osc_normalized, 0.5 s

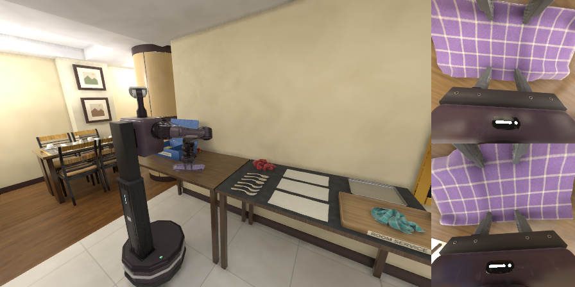R 397 -95 21, 10 6 -99, 47 -88 0, 50. L 492 -45 20, -11 -6 -99, -47 88 0, 50. Base. Camera -658 -1126 656, 80 54 -26, 55 -83 -3

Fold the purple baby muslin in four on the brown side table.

[-0.003, 0.002, -0.038, 0.000, 0.000, 0.000, 0.09, -0.002, -0.002, -0.038, 0.000, 0.000, 0.000, 0.09, 0.000, 0.000, 0.000]
